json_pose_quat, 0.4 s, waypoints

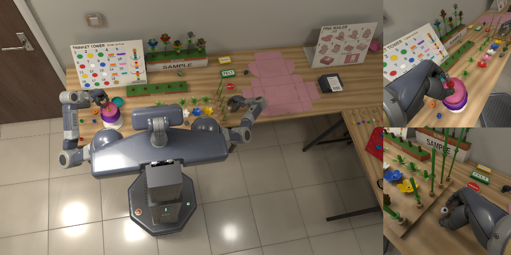R 421 -510 15, -11 41 -91, 97 26 0, 25, tips 15 19 125, 15 75 125, 6 43 74, -10 40 66, -21 39 60. L 428 250 234, -21 -37 -90, -87 50 0, 10, tips 16 -28 125, 16 -61 126, 7 -44 68, -10 -41 60, -22 -40 55. Base. Camera -390 35 1685, 38 -15 -91, -17 -98 8
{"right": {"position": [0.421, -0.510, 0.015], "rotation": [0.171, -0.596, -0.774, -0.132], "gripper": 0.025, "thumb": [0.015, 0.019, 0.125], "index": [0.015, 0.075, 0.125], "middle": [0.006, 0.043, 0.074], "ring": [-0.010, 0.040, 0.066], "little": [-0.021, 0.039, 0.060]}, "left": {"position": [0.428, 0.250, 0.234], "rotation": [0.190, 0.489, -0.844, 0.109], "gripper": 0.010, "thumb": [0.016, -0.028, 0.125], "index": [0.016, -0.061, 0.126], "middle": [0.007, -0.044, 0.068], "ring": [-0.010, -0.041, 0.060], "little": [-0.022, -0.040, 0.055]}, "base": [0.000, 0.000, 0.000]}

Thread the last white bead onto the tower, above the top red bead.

{"right": {"position": [0.421, -0.509, 0.013], "rotation": [0.171, -0.595, -0.774, -0.134], "gripper": 0.024, "thumb": [0.015, 0.020, 0.125], "middle": [0.006, 0.044, 0.074]}, "left": {"position": [0.428, 0.249, 0.193], "rotation": [0.189, 0.490, -0.844, 0.108], "gripper": 0.000, "thumb": [0.016, -0.034, 0.123], "index": [0.016, -0.055, 0.124], "ring": [-0.010, -0.042, 0.060], "little": [-0.021, -0.041, 0.054]}}
